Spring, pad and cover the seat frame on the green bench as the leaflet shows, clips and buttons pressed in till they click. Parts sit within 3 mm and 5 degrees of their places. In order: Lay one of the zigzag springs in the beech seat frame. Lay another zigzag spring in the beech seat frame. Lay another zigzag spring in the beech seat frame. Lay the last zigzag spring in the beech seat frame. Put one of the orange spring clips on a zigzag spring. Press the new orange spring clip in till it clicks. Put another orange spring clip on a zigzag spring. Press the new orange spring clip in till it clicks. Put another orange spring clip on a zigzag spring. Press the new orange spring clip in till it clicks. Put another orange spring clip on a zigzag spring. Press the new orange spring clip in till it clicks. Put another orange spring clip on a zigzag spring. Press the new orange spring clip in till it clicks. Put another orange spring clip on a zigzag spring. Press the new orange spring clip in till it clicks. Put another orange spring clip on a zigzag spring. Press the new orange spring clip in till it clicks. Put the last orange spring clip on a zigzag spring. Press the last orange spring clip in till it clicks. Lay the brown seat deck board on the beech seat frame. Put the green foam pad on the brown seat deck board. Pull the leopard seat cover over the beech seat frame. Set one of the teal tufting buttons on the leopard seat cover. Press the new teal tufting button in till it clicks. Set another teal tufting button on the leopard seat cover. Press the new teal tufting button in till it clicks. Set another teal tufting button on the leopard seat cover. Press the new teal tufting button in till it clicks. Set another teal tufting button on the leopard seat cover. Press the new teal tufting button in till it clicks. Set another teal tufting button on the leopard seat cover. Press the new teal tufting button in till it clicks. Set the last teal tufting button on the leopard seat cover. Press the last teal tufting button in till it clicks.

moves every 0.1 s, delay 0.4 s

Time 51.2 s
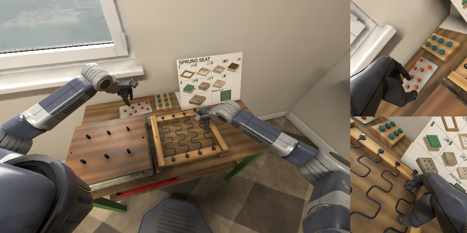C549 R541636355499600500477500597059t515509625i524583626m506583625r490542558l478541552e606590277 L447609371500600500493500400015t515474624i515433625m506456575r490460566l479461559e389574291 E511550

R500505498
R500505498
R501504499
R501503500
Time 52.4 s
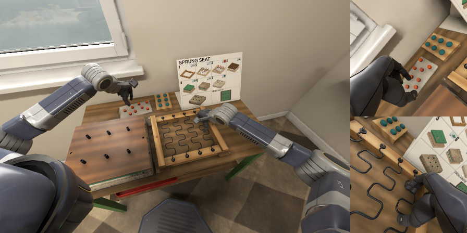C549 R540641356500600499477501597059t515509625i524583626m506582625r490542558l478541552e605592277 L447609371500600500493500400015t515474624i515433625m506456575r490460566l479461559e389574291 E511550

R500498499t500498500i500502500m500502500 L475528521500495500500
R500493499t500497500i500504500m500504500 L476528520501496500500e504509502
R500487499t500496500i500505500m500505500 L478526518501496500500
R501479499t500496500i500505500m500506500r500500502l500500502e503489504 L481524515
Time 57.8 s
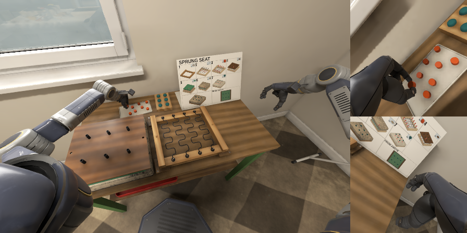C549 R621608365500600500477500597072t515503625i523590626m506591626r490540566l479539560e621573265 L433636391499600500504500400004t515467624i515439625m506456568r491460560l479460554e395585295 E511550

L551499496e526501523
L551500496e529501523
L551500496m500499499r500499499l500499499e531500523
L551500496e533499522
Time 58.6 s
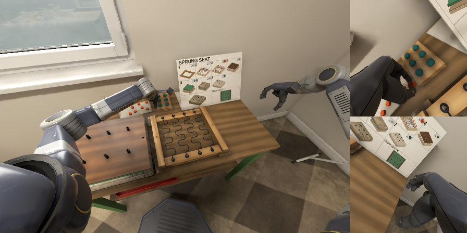C549 R620609365500600500477500597072t515503625i523590626m506591626r490540566l479539560e621573265 L475633387499600500504500400004t515467624i515439625m507456563r490459557l478459552e415584314 E511550

L550499496e543496511
L549499496e544496508
L547501496e544496505
L539505497e538499501
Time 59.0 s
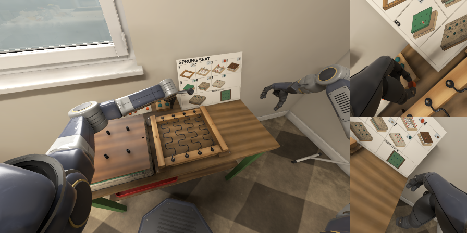C549 R620608365500600500477500597072t515503625i523590626m506591626r490540566l479539560e621573265 L501633386499600500504500400005t515467624i515439625m507455562r490458556l478458551e432583322 E511550

L530507498e530501498
L518509498e520501498
L509509498
L503505499
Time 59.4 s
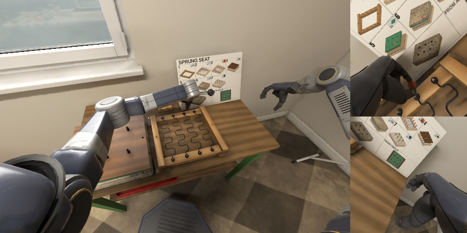C549 R620609365500600500477500597072t515503625i523590626m506591626r490540566l479539560e621573265 L521633384499600500504500400005t515467624i515439625m507455562r490458556l478458551e451581326 E511550

hold
hold
hold
hold
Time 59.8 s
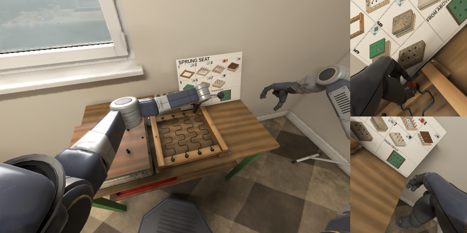C549 R620609365500600500477500597072t515503625i523590626m506591626r490540566l479539560e621573265 L533637383499600500504500400005t515467624i515439625m507455562r490458556l478458551e461581325 E511550

hold
L498499499
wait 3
L498500499
L498500498
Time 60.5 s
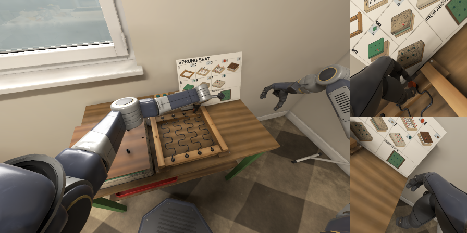C549 R620608365500600500477500597072t515503625i523590626m506591626r490540566l479539560e621573265 L533638383499600500504500400005t515467624i515439625m507455562r490458556l478458551e461582325 E511550

L498501498
L498502499
L499503499
L499504499
L499504499
L499503499
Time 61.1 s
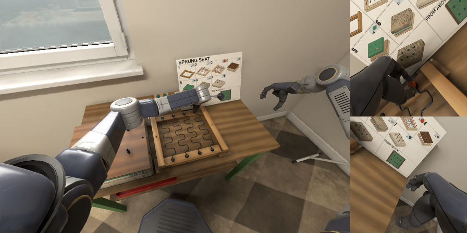C549 R620608365500600500477500597072t515503625i523590626m506591626r490540566l479539560e621573265 L533638383499600500504500400005t515467624i515439625m507455562r490458556l478458551e461582325 E511550

hold
hold
L499501499t501492498i501508498r500499500
Lt500497499i500503499
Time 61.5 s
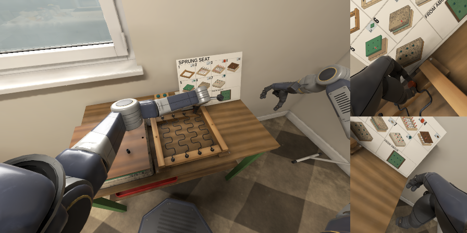C550 R620609365500600500477500597072t515503625i523590626m506591626r490540566l479539560e621573265 L533640383499600500504500400005t515467624i515439625m507455562r490458556l478458551e461583325 E511550

L499501499t500501500i500499500r500501500
Lt500502500i500498500r500501500
L499499499t500503500i500497500
L499498499t500504500i500497500
L500493500500500499500t500504500m500500501
L500489501t500503500i500498500m500501505r500502503l500501501
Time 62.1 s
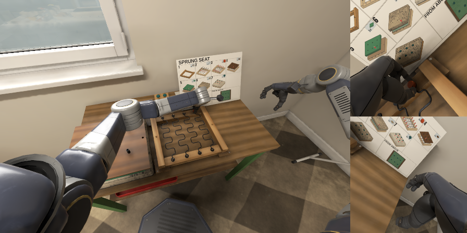C549 R620608365500600500477500597072t515503625i523590626m506591626r490540566l479539560e621573265 L533641383499600500504500400006t515467624i515438625m507455562r490458556l478458551e461583325 E511550

L499489503m500501506r500501506l501502505
L498490505m500501504l500502504
L498493508t500501500m500502504r500500503l501502506
L499497510m500502504r500500502
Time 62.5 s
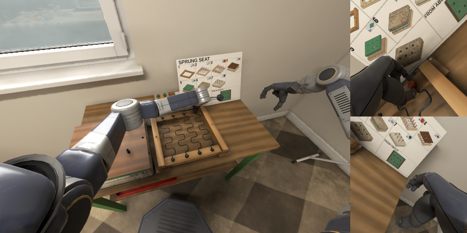C550 R620609365500600500477500597072t515503625i523590626m506591626r490540566l479539560e621573265 L533640383500600500504500400012t515471624i515434625m507455562r490459556l478458551e461583325 E511550

L499501508r500500502l501500504
L499503504m500500502r500500502l500500502
L498506501m500499502r500500502
L498509499r500500502
